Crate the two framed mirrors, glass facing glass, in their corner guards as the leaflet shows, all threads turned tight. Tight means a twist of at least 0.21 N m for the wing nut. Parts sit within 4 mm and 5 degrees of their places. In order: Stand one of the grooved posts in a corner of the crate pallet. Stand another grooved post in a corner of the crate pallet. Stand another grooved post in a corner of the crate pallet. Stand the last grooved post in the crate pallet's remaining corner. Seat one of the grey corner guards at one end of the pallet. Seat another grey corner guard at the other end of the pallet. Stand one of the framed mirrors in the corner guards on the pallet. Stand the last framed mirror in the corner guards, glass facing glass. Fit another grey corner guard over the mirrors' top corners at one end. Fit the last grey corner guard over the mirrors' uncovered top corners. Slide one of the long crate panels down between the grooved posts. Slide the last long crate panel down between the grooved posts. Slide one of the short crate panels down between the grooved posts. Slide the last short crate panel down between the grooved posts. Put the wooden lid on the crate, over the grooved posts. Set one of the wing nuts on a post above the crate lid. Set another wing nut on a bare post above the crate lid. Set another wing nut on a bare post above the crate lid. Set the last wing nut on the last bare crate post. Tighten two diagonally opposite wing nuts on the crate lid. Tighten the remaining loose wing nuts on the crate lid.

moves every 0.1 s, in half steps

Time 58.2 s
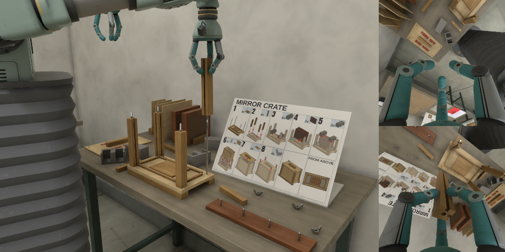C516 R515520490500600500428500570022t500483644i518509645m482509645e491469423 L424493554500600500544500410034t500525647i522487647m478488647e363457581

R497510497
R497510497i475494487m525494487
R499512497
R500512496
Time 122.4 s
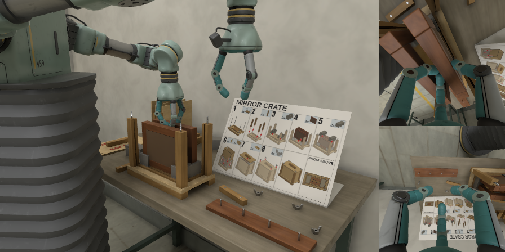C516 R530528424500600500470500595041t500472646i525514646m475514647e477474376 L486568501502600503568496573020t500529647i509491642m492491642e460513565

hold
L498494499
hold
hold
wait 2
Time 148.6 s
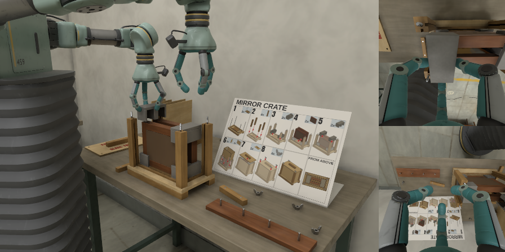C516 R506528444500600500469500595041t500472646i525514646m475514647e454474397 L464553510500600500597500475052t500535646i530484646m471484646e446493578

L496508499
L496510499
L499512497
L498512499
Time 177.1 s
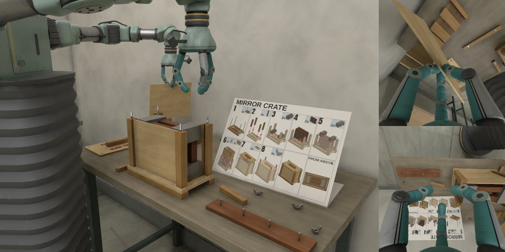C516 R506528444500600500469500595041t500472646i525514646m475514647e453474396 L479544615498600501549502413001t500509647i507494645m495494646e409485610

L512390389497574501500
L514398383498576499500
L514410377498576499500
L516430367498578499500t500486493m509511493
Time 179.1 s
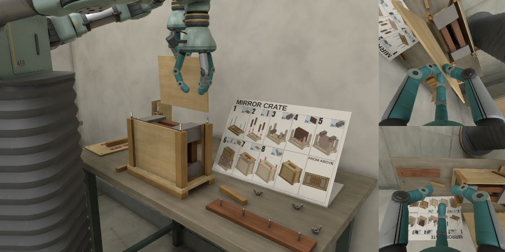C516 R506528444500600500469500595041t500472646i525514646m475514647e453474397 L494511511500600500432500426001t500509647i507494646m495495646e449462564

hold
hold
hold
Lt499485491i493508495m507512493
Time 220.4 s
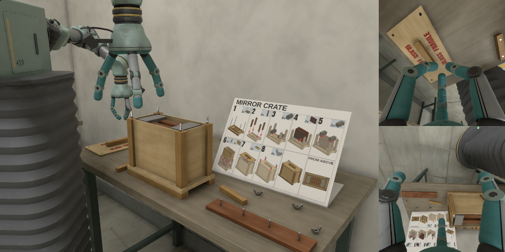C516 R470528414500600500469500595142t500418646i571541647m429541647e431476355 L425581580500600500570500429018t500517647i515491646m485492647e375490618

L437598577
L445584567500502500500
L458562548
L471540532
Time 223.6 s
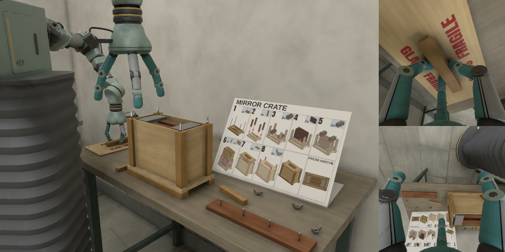C516 R470528414500600500469500595142t500418646i571541647m429541647e431476355 L415612592500600499570500428034t500525647i521487647m479487647e378498618

Lt500487495i487509494m511507494
Lt500481492i479513489m519511489
L498494499t500479491i481513489m518512489
L499474497t500479490i487513492m513512492
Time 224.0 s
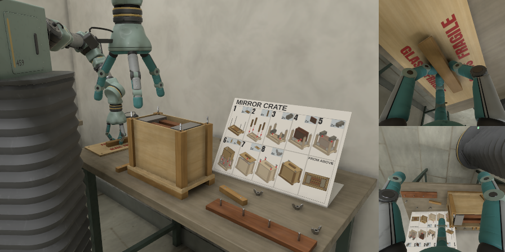C516 R470528414500600500469500595142t500418646i571541647m429541647e431476355 L415612592500600499569500428018t500523647i509489643m491489642e378498618

L504450491i494513495m505512496
L517420472t500481491i491511493m507510494
L534398451t500481492i492511494m507510495
L546384434t500482493i493510495m506509496
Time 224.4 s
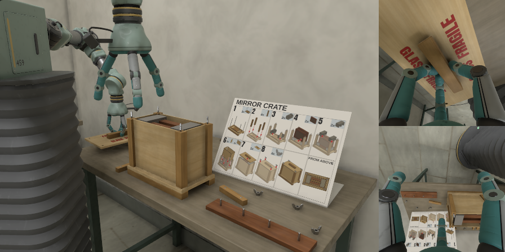C516 R470528414500600500469500595142t500418646i571541647m429541647e431476355 L418598587500600500570500428018t500523647i508489642m492489642e375493618

L551378427t500483493i495510495m504509496
L552378426t500484493i496509496m503508497
L552376426t500486494i498508498m501507498
L551376427t500487495i500507499m499506499
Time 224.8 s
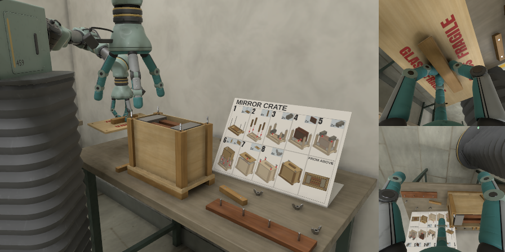C516 R470528414500600500469500595142t500418646i571541647m429541647e431476355 L428577575500600500569500428018t500524647i508489643m491489642e378492618

L551376427t500488495i501506499m498505499
L552378426502502501500i501506499m498505500
L556382421502506501500t500489496i502506499e609524477
L561394412500518500500i501506499e629522463
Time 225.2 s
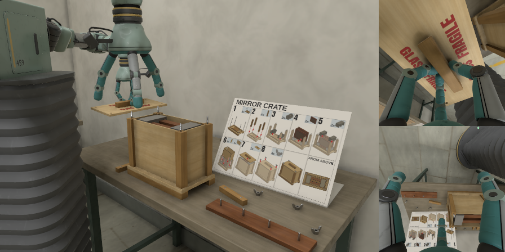C516 R470528414500600500469500595142t500418646i571541647m429541647e431476355 L438556561500600500568500426019t500524648i509489643m490489643e390497616

L571410403500534500500e648512449
L577436392500554500500
L584458384500572500500
L586478381500584500500
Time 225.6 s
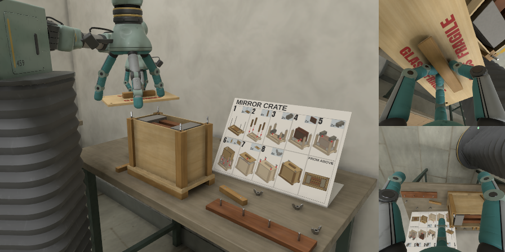C516 R470528414500600500469500595142t500418646i571541647m429541647e431476355 L452546543500600500539500408019t500524648i509489643m490489643e416498606

L587488379500592500500i502506500m498504500
L587494379500594500500
L587496379500596500500
L587496379498596499500t500490496
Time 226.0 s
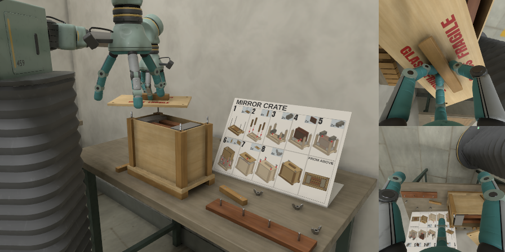C516 R470528414500600500469500595142t500418646i571541647m429541647e431476355 L468545521499600501482500402020t500524648i509489643m490489643e439496587

L585496383498594499500
L579496393498586499500i502505499
L567498408498574499500m497504500
L544510440498550499500
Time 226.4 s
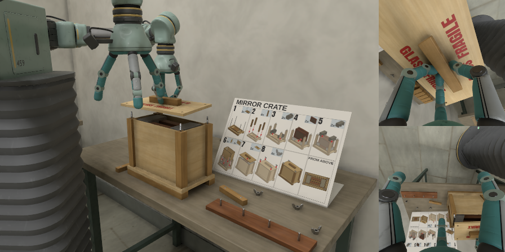C516 R470528414500600500469500595142t500418646i571541647m429541647e431476355 L482546502498600501437499423020t500524648i509489643m490488643e452491568

L520520469499526497500i501505500m498505500
L505518493499510497500t500488495i499506499m501506499
L498508499t500487495i497507498m503507498
Lm502506498
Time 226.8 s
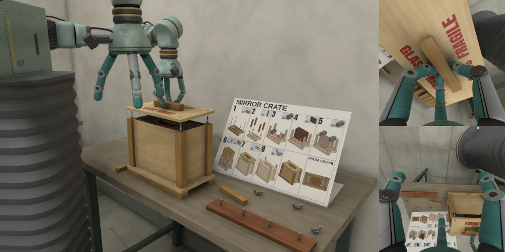C516 R470528414500600500469500595142t500418646i571541647m429541647e431476355 L484549500499600500431500428019t500524648i509489643m490489643e454492563

Lt500488495i499506498m501506498
Lt500489495i501505499m499505499
Lt500489496m498504500
Li501505500
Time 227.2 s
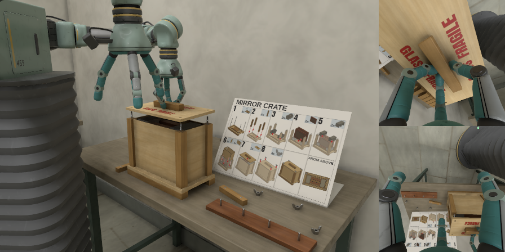C516 R470528414500600500469500595142t500418646i571541647m429541647e431476355 L484549500499600500431500428020t500524647i509489643m490488643e454492563

L497496503t500488495i499506498m501506498
L496496505m502506498
Li499506498m501506498
Li500505499m500505499
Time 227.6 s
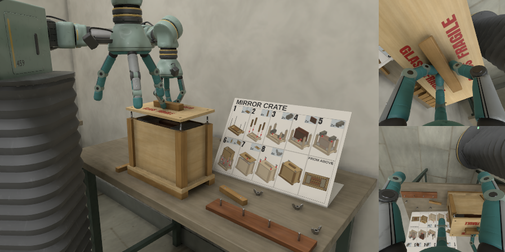C516 R470528414500600500469500595142t500418646i571541647m429541647e431476355 L484549500499600500431500428020t500524647i509489643m490489643e454492564

Li499506499m501506499
hold
hold
L497498501499498502500
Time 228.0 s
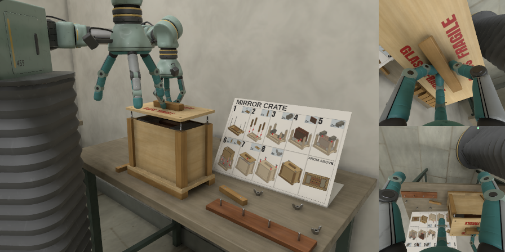C516 R470528414500600500469500595142t500418646i571541647m429541647e431476355 L484549500499600500431500428020t500524647i509489643m490489643e454492564

L497502501496498505500
L496506500495498507500t500489496i500505499m500505499
L497510503i501505499
L497510503t500490496m499504499
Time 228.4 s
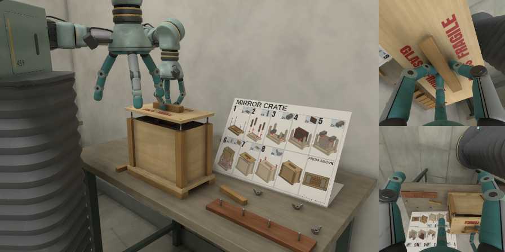C516 R470528414500600500469500595142t500418646i571541647m429541647e431476355 L484551500496600498432496427020t500524648i509489643m490489643e454494564

L497510501499500502500i501504499
L497508501
L498508499t500489496i500505499m501505499
L497508501t500487495i498506498m502506498
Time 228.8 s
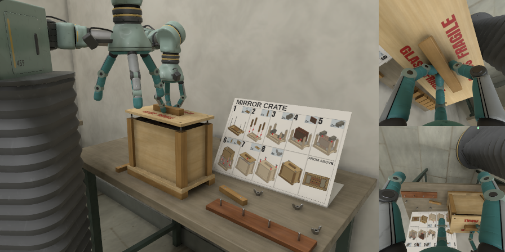C516 R470528414500600500469500595142t500418646i571541647m429541647e431476355 L484553500495600498432495427020t500524648i509489643m490488643e454495564

L496510500i497507498m503507498
L496510500
L497508501i499506499m502506499e502516494
L497508501t500488495i500505499m501505499
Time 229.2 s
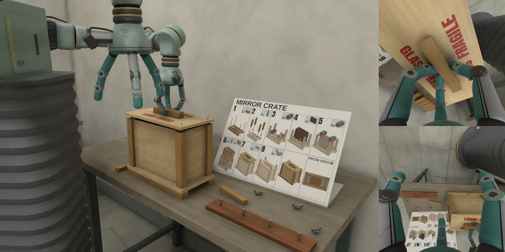C516 R470528414500600500469500595142t500418646i571541647m429541647e431476355 L484555500495600498432495427020t500524648i509489643m490488643e454497564

L497508501t500489496i501505499m500505499
L497508501t500490496i502504499m498504499
L497508501t500491497i502504500m498504500
L497508501
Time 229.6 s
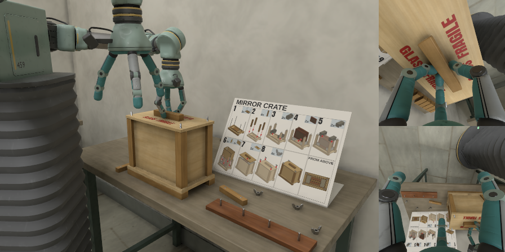C516 R470528414500600500469500595142t500418646i571541647m429541647e431477355 L484558500495600498432495427021t500524648i510488643m489488643e454499564

Lt500489496i499505499m501506499
Lt500489495
Lm501505499
Li500505499m500505499
Lm501505499
L497496501t500488495i498506498m502506498
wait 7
L497498501t500490496i499504499m502505498
L497500501t500496499i500502500m501502500
Lt500501500i501500500m499500500
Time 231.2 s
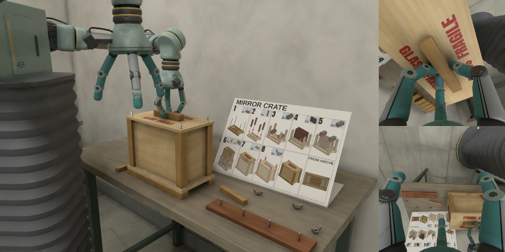C516 R470528414500600500469500595142t500418646i571541647m429541647e431477355 L484558500495600498432495427021t500525648i509488643m490488643e454499564

L497498501t500502500i502499500m498499500
L496484500t500503499i503499500m497499500
L496466500t500504499i504498500m496498500
L497456501t500504499i511497502m490498502
L497460501t500502500i511498503m489499503
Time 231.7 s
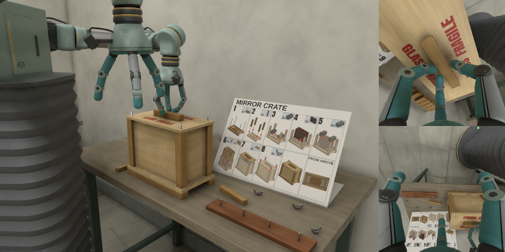C516 R470528414500600500469500595142t500418646i571541647m429541647e431477355 L484554500495600498432495427030t500529647i514486643m486486643e454496564

L497474501i510499503
Li506500502m494500502
hold
hold
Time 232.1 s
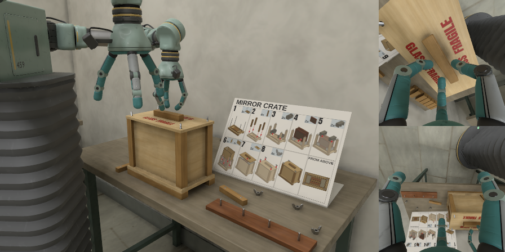C516 R470528414500600500469500595142t500418646i571541647m429541647e431477355 L484551500495600498432495427041t500529647i524485646m476486646e454494564

Li502500501m498499501
Lt500507503i508496503m492496503
Lt500524505i522488505m478487505
Lt500540502i536479502m464479502
Lt500541498i539478498m461478498
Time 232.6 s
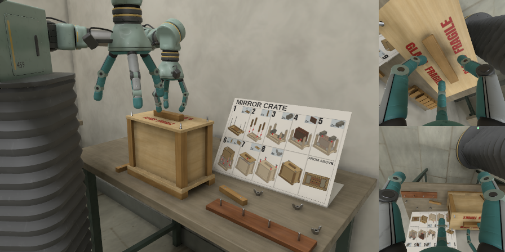C516 R470528414500600500469500595142t500418646i571541647m429541647e431477355 L484551500495600498432495427084t500551652i543475652m457475651e454494564

Lt500531495i528484495m472484495
hold
hold
hold
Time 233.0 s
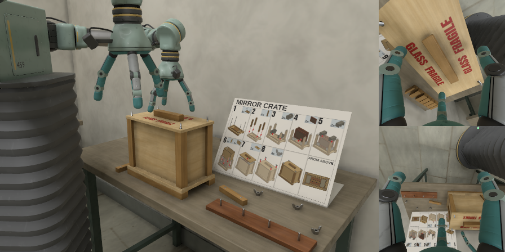C516 R470528414500600500469500595142t500418646i571541647m429541647e431477355 L484551500495600498432495427142t500581647i570460647m430459647e454494564

Rt500505501i497498500m503499500 L497480501501500496500t500496500i498501500m503502500
Rt500513501i490494500m510495500 L497462501503500493500t500485500i490506500m510506500
Rt500513500 L497454501503500493500t500487500i490506500m510506500
Rt500510499i491495499m509495499 L496460500502500494500t500490499i491505499m510505499
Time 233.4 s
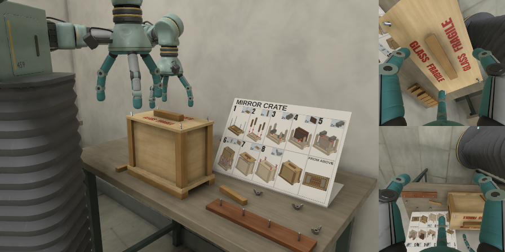C516 R470528414500600500469500595128t500429647i563536647m437536647e431477355 L484546500498600499432498427126t500570647i562464647m438464647e454491564

Rt500506499i492495499m508495499 L496476500501500496500t500495499i491505499m510505499
Rt500505500i491495499m509495499 Lt500496500i491505500m510506500
Rt500505501i490495500m510494500 L497496501t500496500i490506500m511507500
Rt500506500i489494500m510494500 Lt500494500i489506500m511507500
